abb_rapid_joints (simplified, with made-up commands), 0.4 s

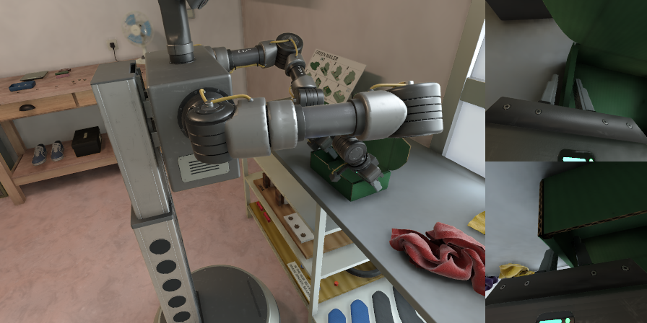R joints 94 19 -120 109 -55 -39 -10, 578 -137 40, 56 5 -82, -9 100 0, 30. L joints 93 5 -119 107 -72 -40 20, 555 89 40, 59 5 -81, 9 -100 0, 30. Torso joints 725. Base. Camera -10 -798 654, 20 83 -53, 96 -28 -7
T_ROB_R: MoveAbsJ [94.4,18.9,-120.4,108.7,-55.3,-39.2,-10.1], v10, fine, tool0;
T_ROB_R: g_MoveTo 29.7;
T_ROB_L: MoveAbsJ [93.3,5.1,-119.2,106.9,-72.5,-39.7,19.6], v10, fine, tool0;
T_ROB_L: g_MoveTo 29.7;
Set_torso [725.4];
Set_base [0.0,0.0,0.0];

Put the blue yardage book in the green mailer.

T_ROB_R: MoveAbsJ [100.8,20.3,-117.4,114.6,-61.5,-28.9,-4.0], v150, fine, tool0;
T_ROB_L: MoveAbsJ [102.6,4.2,-119.5,112.7,-71.1,-26.1,25.3], v150, fine, tool0;
T_ROB_L: g_MoveTo 32.7;
Set_torso [726.5];
